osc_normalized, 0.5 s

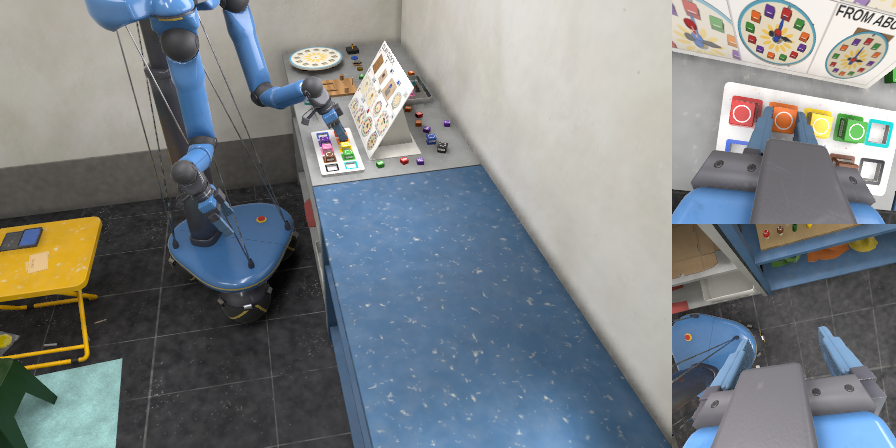R 259 -464 773, 40 16 -90, 38 -93 0, 94. L 511 47 822, 41 18 -90, 40 -92 0, 32. Base. Camera 972 -1713 1884, -21 74 -63, 97 24 -4

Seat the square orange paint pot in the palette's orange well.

[0.000, 0.000, 0.000, 0.000, 0.000, 0.000, -1.00, -0.004, 0.001, -0.058, 0.000, 0.000, 0.000, 0.11, 0.000, 0.000, 0.000]
